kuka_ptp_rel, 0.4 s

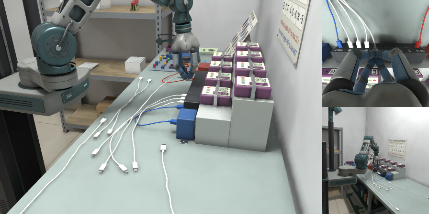R joints 31 -77 33 87 10 54 -10, 553 223 920, 14 0 -99, 67 74 10, 7, tips 0 -16 158, 17 0 158, 0 10 158, -9 0 158. Torso joints 575. Base. Camera 743 -795 1276, -26 86 -44, 96 28 -1

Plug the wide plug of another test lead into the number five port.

PTP_REL {A1 -0.61, A2 2.08, A3 2.95, A4 -1.32, A5 -1.20, A6 -1.51, A7 0.15}
GRIP(0.0)
